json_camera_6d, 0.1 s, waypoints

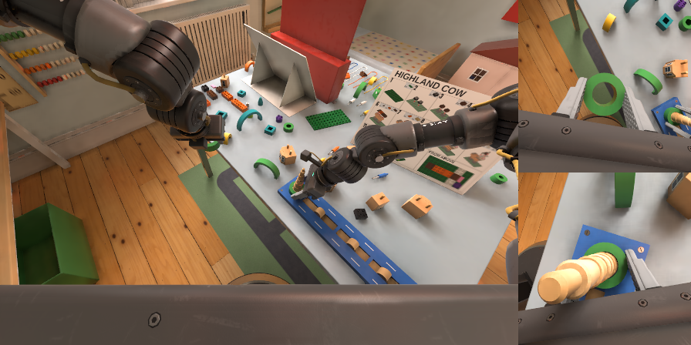R 134 56 676, -45 36 82, 36 -77 53, 57. L -135 -90 535, 0 10 99, 100 0 0, 49. Base. Head 0 55. Camera 620, 0 -57 -82
{"right": {"position": [0.134, 0.056, 0.676], "rotation": [-0.816, -0.536, -0.216, 0.362, -0.766, 0.531], "gripper": 0.057}, "left": {"position": [-0.135, -0.090, 0.535], "rotation": [0.003, -0.995, 0.100, 1.000, 0.003, 0.000], "gripper": 0.049}, "base": [0.000, 0.000, 0.000], "head": [-0.001, 0.960]}

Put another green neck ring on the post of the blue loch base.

{"right": {"position": [0.134, 0.056, 0.675], "rotation": [-0.814, -0.543, -0.208, 0.370, -0.760, 0.534], "gripper": 0.073}, "left": {"position": [-0.135, -0.090, 0.535], "rotation": [0.004, -0.995, 0.100, 1.000, 0.004, -0.002], "gripper": 0.039}, "base": [0.000, 0.000, 0.000], "head": [-0.014, 0.958]}
